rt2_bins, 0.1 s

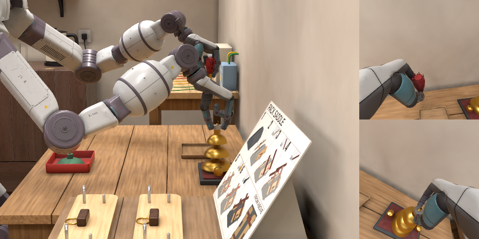R 830 -192 179, -1 2 -100, 99 -15 -1, 10, tips 19 37 153, 23 80 154, 9 53 81. L 859 142 305, 5 -40 -91, -100 -9 -1, 0, tips 22 -44 152, 24 -74 154, 9 -56 78. Base. Camera 491 -1942 590, 12 97 -22, 99 -12 0

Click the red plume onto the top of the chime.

0 128 128 128 128 127 87 255 128 128 128 128 128 128 128 129 127 128 128 128 128 128 128 255 128 128 128 128 128 128 128 128 128 128 128 128
